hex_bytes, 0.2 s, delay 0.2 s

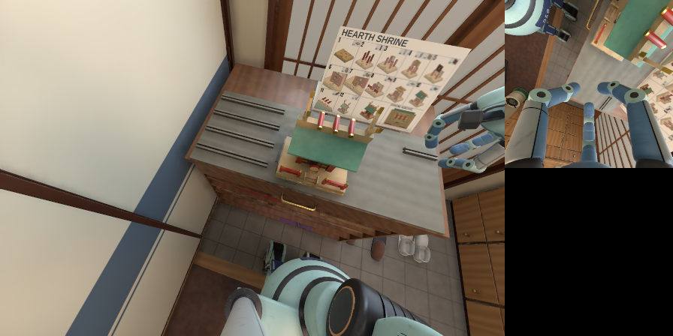R 373 304 176, 1 100 2, 33 -3 94, 32, tips 0 -24 147, 21 12 147, -21 12 147. Base. Camera 641, 0 91 42, 100 0 0

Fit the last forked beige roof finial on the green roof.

800800800800800800C6A800800800800800800800800800800800800
